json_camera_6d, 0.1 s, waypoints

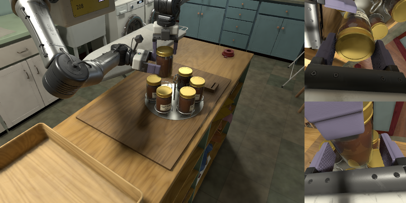R 27 -160 883, 98 22 -2, -15 62 -77, 87. L 51 -210 843, -1 78 63, 100 6 -6, 69. Base. Camera 658, 0 -78 -62
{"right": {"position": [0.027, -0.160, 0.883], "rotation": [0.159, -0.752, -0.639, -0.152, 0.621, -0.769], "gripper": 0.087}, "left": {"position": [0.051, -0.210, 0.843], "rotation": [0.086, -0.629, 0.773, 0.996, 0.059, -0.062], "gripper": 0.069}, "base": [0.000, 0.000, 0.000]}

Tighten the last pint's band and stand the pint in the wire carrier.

{"right": {"position": [-0.028, -0.138, 0.856], "rotation": [0.158, -0.751, -0.641, -0.153, 0.623, -0.767], "gripper": 0.088}, "left": {"position": [0.051, -0.235, 0.874], "rotation": [0.074, -0.628, 0.775, 0.997, 0.052, -0.052], "gripper": 0.057}, "base": [0.000, 0.000, 0.000]}
